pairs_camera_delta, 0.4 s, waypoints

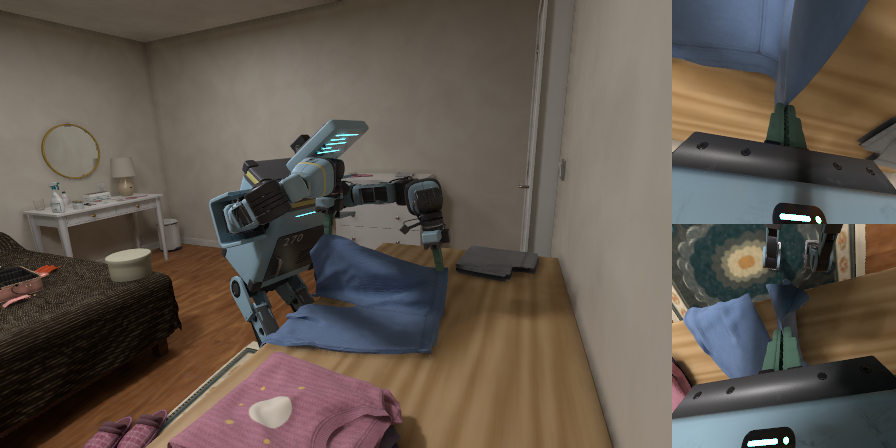R -26 22 1258, -5 96 29, 43 -24 87, 2. L 317 131 1133, 21 96 16, 42 -24 87, 3. Base. Camera 1333, -4 -97 -24

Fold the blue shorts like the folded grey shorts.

R: position x=+0 y=+0 z=-1 rotation rx=+0.0 ry=+0.0 rz=+0.1 grip=-2 | L: position x=+0 y=+0 z=-1 rotation rx=+0.0 ry=+0.1 rz=-0.1 grip=-3 | base forward=+20 left=-59 turn_left=+0.1
